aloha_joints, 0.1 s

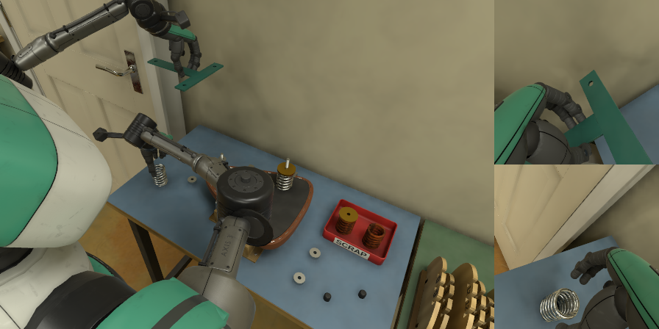R joints 91 -11 -93 72 53 -64 58, 474 253 879, -1 0 -100, 84 55 -1, 60, tips 15 9 124, 24 84 125, 7 84 125, -10 40 66, -21 39 59. L joints 109 47 -77 86 73 -82 37, 622 229 1117, 0 0 -100, -100 0 0, 24, tips 15 -28 124, 24 -67 125, 6 -67 125, -10 -43 56, -22 -42 51. Torso joints 226. Base. Camera 37 -315 1514, 63 37 -69, 53 -85 2
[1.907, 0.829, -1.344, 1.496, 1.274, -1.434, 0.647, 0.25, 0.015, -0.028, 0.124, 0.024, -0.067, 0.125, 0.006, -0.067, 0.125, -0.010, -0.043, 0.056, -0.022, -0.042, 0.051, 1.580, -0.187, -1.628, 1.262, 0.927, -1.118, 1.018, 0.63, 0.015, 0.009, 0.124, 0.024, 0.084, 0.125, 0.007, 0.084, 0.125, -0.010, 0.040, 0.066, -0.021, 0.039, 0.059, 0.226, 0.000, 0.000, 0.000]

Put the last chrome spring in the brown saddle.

[1.908, 0.829, -1.343, 1.497, 1.275, -1.436, 0.648, 0.10, 0.017, -0.053, 0.115, 0.023, -0.055, 0.121, 0.006, -0.055, 0.120, -0.010, -0.043, 0.056, -0.021, -0.041, 0.052, 1.514, -0.182, -1.618, 1.256, 0.861, -1.114, 1.010, 0.63, 0.015, 0.009, 0.124, 0.024, 0.083, 0.125, 0.007, 0.084, 0.125, -0.010, 0.040, 0.066, -0.021, 0.039, 0.058, 0.226, 0.000, 0.000, 0.000]
